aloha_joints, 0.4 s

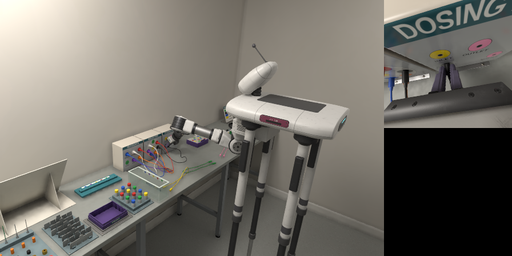R joints -28 104 117 96 123 51 94, 892 -130 71, 64 -1 -77, -3 -100 -1, 12. Torso joints 674. Base. Camera -394 1360 966, 54 -76 -35, -80 -60 6
[-0.495, 1.809, 2.039, 1.679, 2.155, 0.883, 1.637, 0.11, 0.674, 0.000, 0.000, 0.000]

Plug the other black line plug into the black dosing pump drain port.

[-0.497, 1.808, 2.040, 1.683, 2.163, 0.882, 1.630, 0.23, 0.674, 0.000, 0.000, 0.000]
